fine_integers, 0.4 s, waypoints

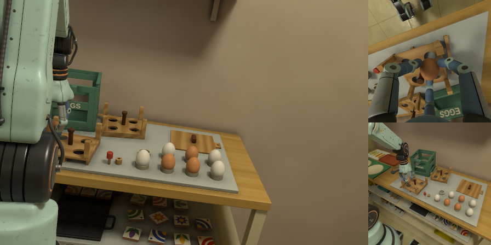R 343 48 92, 0 0 -100, 78 63 0, 37, tips 0 -26 146, 22 13 146, -24 14 146. Base. Camera -518 -192 488, 93 -13 -35, -7 -98 18
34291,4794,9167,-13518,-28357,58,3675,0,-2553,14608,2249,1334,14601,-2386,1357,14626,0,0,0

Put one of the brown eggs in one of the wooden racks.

34299,4799,8067,-13650,-28334,-47,2203,0,-1804,14322,1296,804,14219,-1286,657,14126,8,-4,-2
